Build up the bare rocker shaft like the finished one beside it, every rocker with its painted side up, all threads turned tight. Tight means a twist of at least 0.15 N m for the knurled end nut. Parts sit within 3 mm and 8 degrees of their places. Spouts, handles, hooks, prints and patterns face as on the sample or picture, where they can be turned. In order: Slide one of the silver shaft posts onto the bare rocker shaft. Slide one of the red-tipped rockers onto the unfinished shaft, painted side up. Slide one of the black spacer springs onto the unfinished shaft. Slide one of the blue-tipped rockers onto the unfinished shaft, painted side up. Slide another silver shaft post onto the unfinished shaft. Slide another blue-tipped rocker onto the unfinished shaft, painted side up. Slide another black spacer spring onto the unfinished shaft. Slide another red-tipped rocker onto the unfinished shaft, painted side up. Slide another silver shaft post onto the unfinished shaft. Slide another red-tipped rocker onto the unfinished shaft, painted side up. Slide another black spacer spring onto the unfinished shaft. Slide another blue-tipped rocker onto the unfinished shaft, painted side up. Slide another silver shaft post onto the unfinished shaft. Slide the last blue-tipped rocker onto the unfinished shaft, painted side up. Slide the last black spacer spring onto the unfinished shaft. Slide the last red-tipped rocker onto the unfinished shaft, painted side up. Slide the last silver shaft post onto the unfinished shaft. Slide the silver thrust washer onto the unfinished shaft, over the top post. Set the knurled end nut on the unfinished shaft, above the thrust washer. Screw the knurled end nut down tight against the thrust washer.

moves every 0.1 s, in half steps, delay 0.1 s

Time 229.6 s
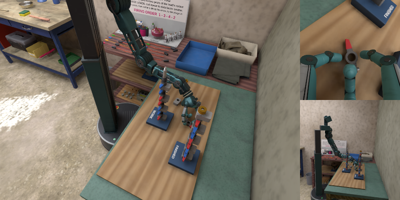C547 R559706397494574433403510520039t500472645i530517652m519489599e493651477

Ri496498501
Ri496498501
Rt500502500i496498501
Ri496498501
Ri496498501
Ri496497500
Ri496498501
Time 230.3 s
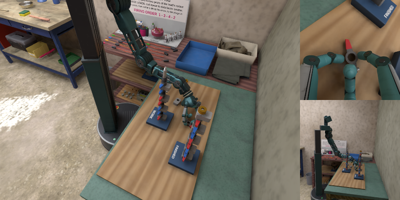C547 R559706397494574433403510520031t500477644i523514655m519489599e493651477

Ri496498500
Ri496498500
Ri494497499
hold
R500498500t500501498
R500486500498502501500
R499468498498506501500t500501498
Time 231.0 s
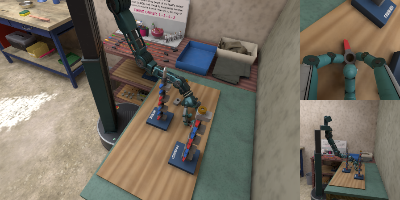C547 R559705397494574433403510520028t500476643i519511656m519489599e493651477

R495438503500510500500t500502498
R488410506502516499500t500503498
R480394510500518500500
R479390511500518500500
R480390514500520500500
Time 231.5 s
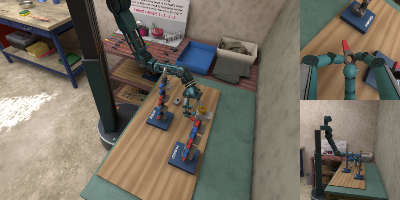C547 R556684399486574434406510532027t500477642i519511656m519489599e493651478

R482388514500520500500
R483386515500520500500
R483386515498520501500
R481388516499522503500
R481388516501522502500
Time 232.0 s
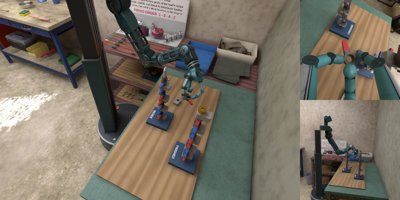C547 R551655403475574437413511548027t500477642i519511656m519489599e499648477

R480388517500522500500
R475390517500522500500
R467394519500524500500
R460396518500526500500
R448402517501528502500
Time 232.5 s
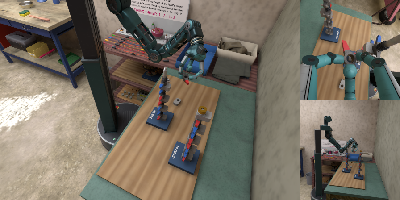C547 R543626408463574444425511565027t500477642i519511656m519489599e512636472

R435412517501530502500
R422430515498532501500
R419450512498532501500
R432472508501526502500
R454488503501516502500
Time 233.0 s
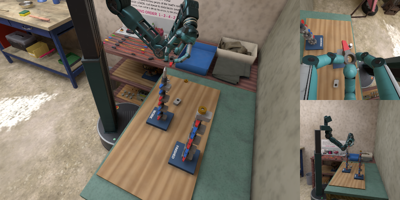C547 R524607413449574456445511583027t500478642i519511656m519489599e520626467

R478496500499508503500
hold
hold
hold
R500500487500504500500
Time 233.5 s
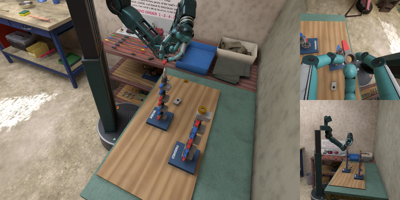C547 R520606413446574459450511586027t500478642i519511656m519489599e519626466

R499502471501508502500
R499504462502512504500
R502510463502514504500
R501518475501512502500
R501526488500508500500
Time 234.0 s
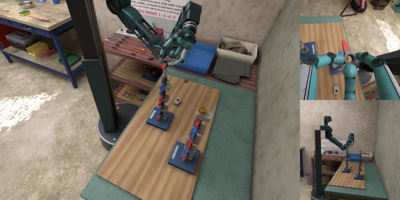C547 R520608405441573466458508590027t500477642i519511656m519489599e518624461

R499530498
R499534503500502500500
R501542502500504500500
R502546499500506500500
R502538499
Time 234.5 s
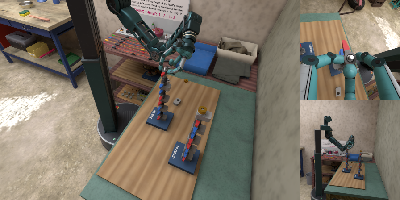C547 R520618405439573469462508592027t500478642i519511656m519489599e515628462

R500526500500502500500
hold
hold
R500500500
R500500500
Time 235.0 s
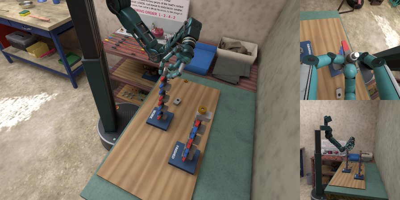C547 R520622405439573470464508593027t500478641i519511656m519489599e513631464

Rt500494501i505503500
Rt500490503i504502499
Rt500490503i504502499
Ri504502499
Rt500500501i504502499
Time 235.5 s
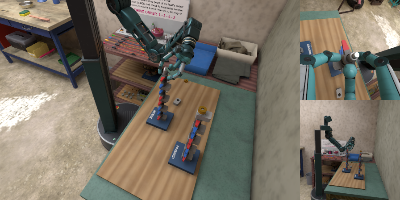C547 R520622405439573470464508593036t500468644i523513655m519489599e513631464

Ri504502499
Ri504502499
Rt500501500i504502499
Ri504503499
Ri505503499
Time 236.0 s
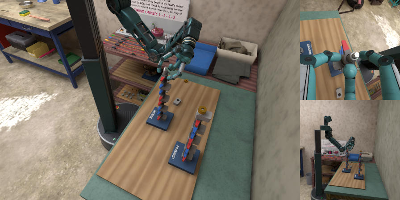C547 R520622405439573470464508593040t500469645i528516653m519489599e513631464

Ri506503500
Ri506504500
Ri507504500
R500498500i506504500
R500486500499500498500
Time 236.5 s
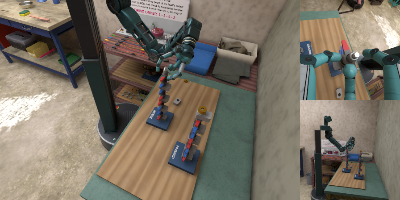C547 R520622405439573470464508593046t500470645i536521653m519489599e513631464

R500470500498498496500
R499448494496492493500
R492432488495488489500
R461444484496486488500t500501499
R427470485496484488500
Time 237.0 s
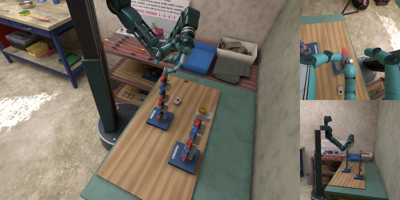C547 R519610403446576463458514590048t500470645i539523653m519489599e515626461

R410508487495486487500
R411540492495488487500
R423566494496490488500
R440580497497492490500
R452590498499494489500
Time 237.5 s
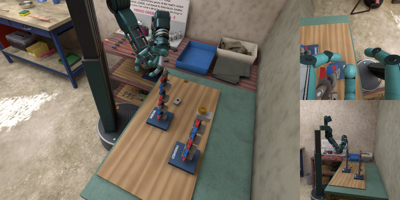C547 R497619400460580455450522584047t500471644i539523653m519489599e500637457

R461594498498494487500
R468592498496494488500
R475584499497494490500
R484564499499496494500
R493540499500498496500
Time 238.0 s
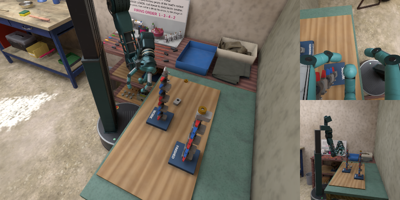C547 R488643400470582451448529580047t500471644i539523653m519489599e478654472

R497520499
hold
hold
R500498500
hold
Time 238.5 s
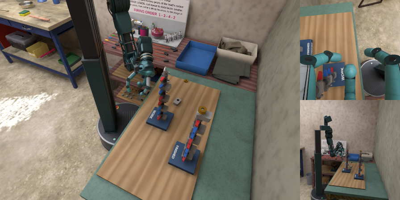C547 R488646400472583451448530580047t500471644i539523653m519489599e474657476

hold
B500500497
B500500487
B500500471
R499500498 B500500456
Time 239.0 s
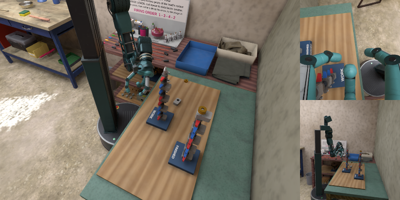C547 R485646398470582452450530581047t500471644i539523653m519489599e474657475

B500500445
R497500499 B500500436
B500500430
R498500501 B500500427
B500500428
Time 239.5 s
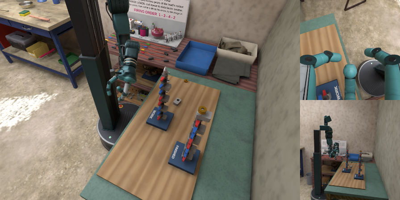C547 R461646390460583460469530591047t500471644i539523653m519489599e468657468

B500500432
R500500500 B500500438
B500500447
B500500460
B500500474
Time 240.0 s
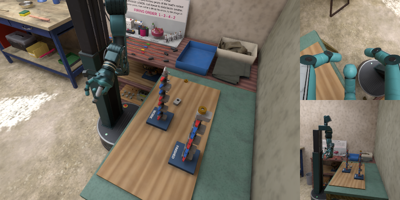C547 R435646388452583470491529595047t500471644i539523653m519489599e459657462

R503500501 B500500489
R504500500 B492500498
B477500502
B462500502
B453500502
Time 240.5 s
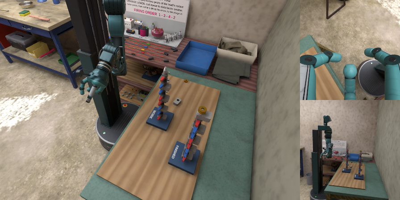C547 R428647390451582472494529595047t500471644i539523653m519489599e454657463

B453500501
B462500501
B477500500
B493500502
B501500508
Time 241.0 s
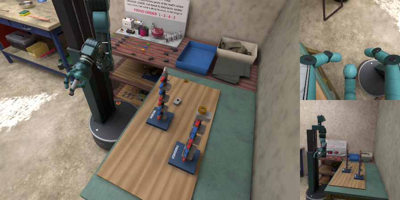C547 R408646400452583471494530595047t500471644i539523653m519489599e435657472

B502500517
B500500527
B500500536
R497498504 B500500545
B500500553
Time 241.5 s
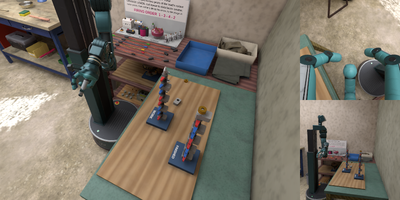C547 R420646399454583467485530594047t500471644i539523653m519489599e438657473

B500500560
B500500566
B500500572
B500500575
B500500579
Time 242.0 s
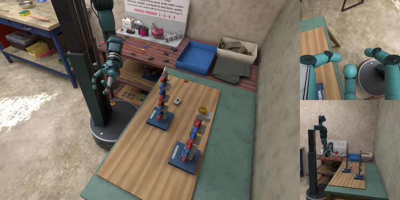C547 R447646403463583457463529588047t500471644i539523653m519489599e446657480

R503500501 B500500581
B500500582
B500500582
B500500580
B500500577
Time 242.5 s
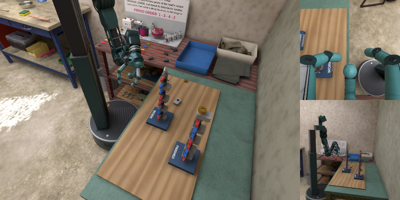C547 R478646417478582448438529573047t500471644i539523653m519489599e454657490

B499500572
B499500568
R499500498 B500500562
B501500555
B500500547
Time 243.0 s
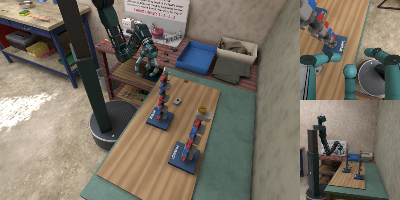C547 R499646436492583444422530555047t500471644i539523653m519489599e458657501

B500500539
R499500498 B500500530
B500500520
R499500498 B500500510
R499500498
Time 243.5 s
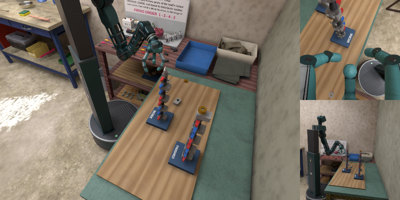C547 R508646446499582443416530545047t500471644i539523653m519489599e459657506

hold
hold
hold
R505510502499496498500t500498502
R514524502500490496500
R529546503501484493500
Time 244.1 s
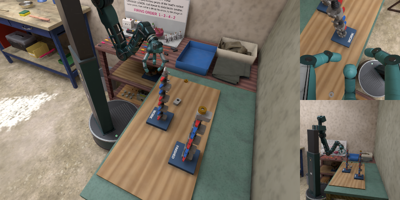C547 R509648446501582443415530543048t500469645i539523653m519489599e458657507

R541564506499476489500
R548578507500472487500t500500501
R553582507500470487500
R556584510502468486500
R556584510502466486500
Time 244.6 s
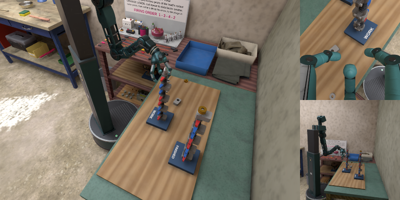C547 R521667448522581446410539522049t500468647i539523653m519489599e447660513

R558582509503468485500
R560580508504468487500
R557576507504470487500
R552568505503474487500
R540548504503482492500
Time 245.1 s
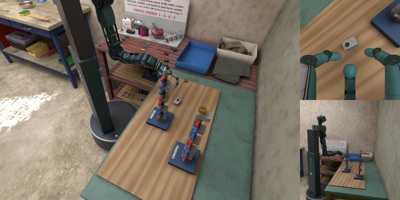C547 R537688450545579459413549499049t500468647i539523653m519489599e443661513

R526530503502490495500
R512512501
R503504501501498497500
hold
hold
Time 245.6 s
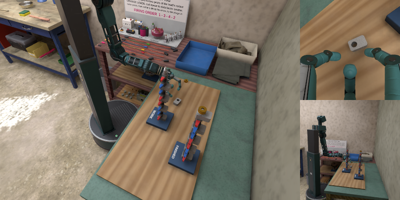C547 R542694451551578463415552493049t500468647i539523653m519489599e446660511

R508510494
R514522488
R512540487
R508550489501500502500
R512536480
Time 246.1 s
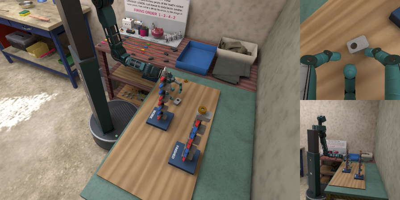C547 R545701449551578463415552493049t500468647i539523653m519489599e448660509

R520516469
R531504464
R537500468
R544498476
R546500484
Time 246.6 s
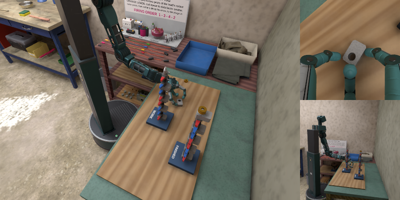C547 R552704441550578464415552494049t500468647i540523653m519489599e456657502

R541500493i501501499
R533500499
R519498502
hold
Ri499500500
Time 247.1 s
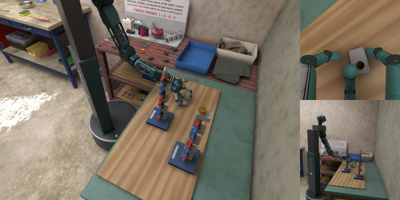C547 R560704439550579464415551494050t500468647i541524652m519489599e465652497

hold
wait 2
R496490502496498502500t500501498
R494480501492496506500
R489474501486496516500t500501499
R485474501478496522500
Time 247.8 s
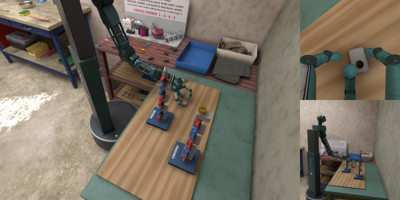C547 R560702439549578462414549491049t500469645i540523652m519489599e464653498

R484480504475496526500
R485490505475498526500
R487502505473500527500
R488514504474500524500
R494526501480500519500
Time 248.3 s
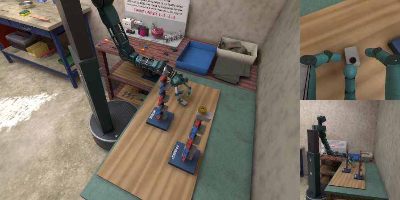C547 R555698440532578446405525480049t500470645i540523652m519489599e464654502

R498534501487500513500
R500532500
R496526497
R496514497500500500500
hold
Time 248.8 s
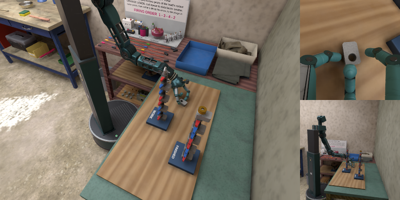C547 R554706440524575438403513478049t500470645i540523652m519489599e466653503

Rt500500499
hold
Rt500505499i492495500
Rt500505500i494496503
Ri494496503
Ri494496502
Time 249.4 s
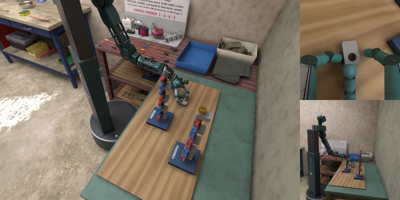C547 R554706440524575438403513478043t500473644i536521653m519489599e466653503

Ri492496501
Ri491495500
Rt500500501i491495500
Ri490494499
Ri490494499
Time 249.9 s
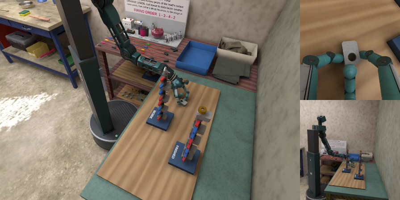C547 R554706440524575438403513478035t500475645i526515655m519489599e466653503

Rt500502497i490494499
Rt500501497i489494498
Rt500501497
Rt500504497
R500500500t500507496
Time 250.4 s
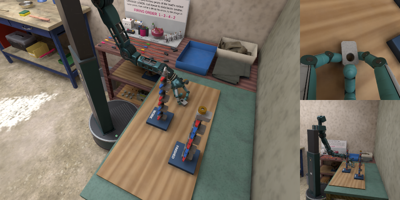C547 R554706440524575438403513478033t500472644i521512656m519489599e466653503

R500488500t500510495
R500470500500498500500
R493442495
R482420491500498500500t500504501
R476404488500498500500t500507501
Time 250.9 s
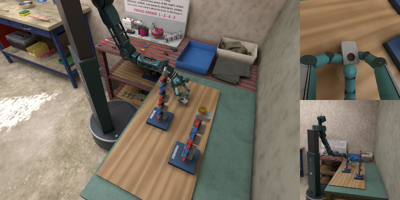C547 R553700439524575438403513477032t500473643i522513657m519489599e465654503

R472398485t500509499
R471396483498498501500t500512496
R471398483t500511495
R470398481500496500500t500508496
R468398480500496500500
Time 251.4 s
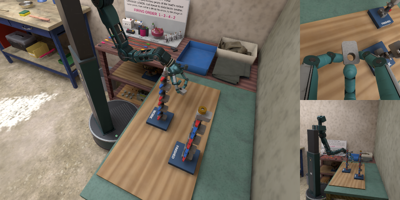C547 R546673436526574438404512475032t500476646i524514657m519489599e462654501

R468398480498496501500
R468398480498494501500
R469398480500492500500
R469398478501490502500
R466400477501490502500
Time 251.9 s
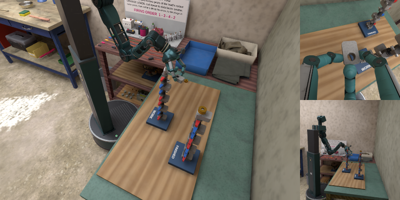C547 R537645431529574439406512470032t500476645i524514657m519489599e467650492

R465400475500488500500
R461402472500486500500
R460404469500484500500
R456410462500482500500
R450418454500482500500
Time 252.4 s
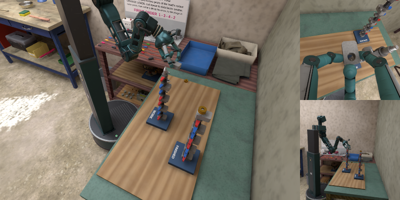C547 R527619424537574444410512458032t500476645i524514657m519489599e471636473

R444434443500482500500
R442452433500482500500
R441480427500484500500
R446502429500488500500
R461514446500494500500
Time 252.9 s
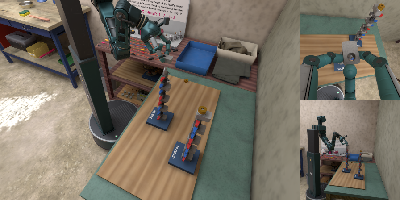C547 R512604408545574450418512443032t500476645i524514657m519489599e461622454

R477514469500498500500
R491508487
hold
hold
hold
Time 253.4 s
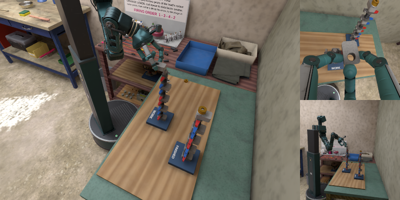C547 R506606400547574452420512441032t500476645i524514657m519489599e454621451

hold
R511500508
R523500515502502499500
R536502522501504497500
R539506525503504496500
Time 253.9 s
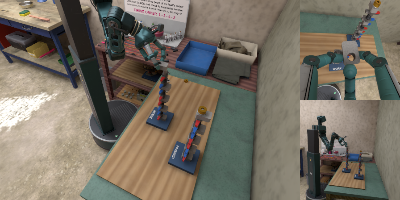C547 R510606402547574452420513442032t500476645i524514657m519489599e456621452

R531512520503504496500
R518518513503504496500
R507524505
R503528501
R500530500500500500500
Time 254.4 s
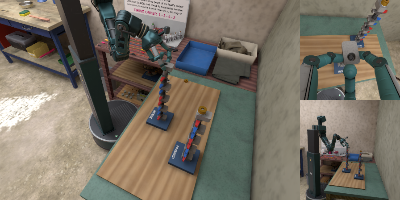C547 R516611405547574452418516445032t500476645i524514657m519489599e460626457

R498530501
R498526501
R499520503
R499510503
hold
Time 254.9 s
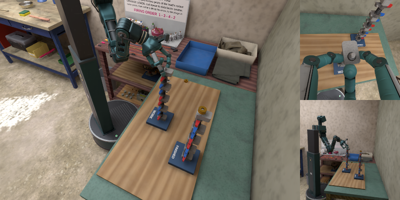C547 R516618405547574452418516445032t500476645i524514658m519489599e459630460

hold
hold
Rt500483503i507504498
Rt500485502
Rt500487501
Rt500495500i507504498
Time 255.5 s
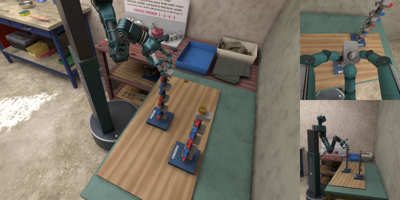C547 R516618405547574452418516445044t500463647i529517656m519489599e459631460

Rt500501500i506504497
Rt500503500
Rt500504500i502501499
Rt500503499i501500499
R497500499
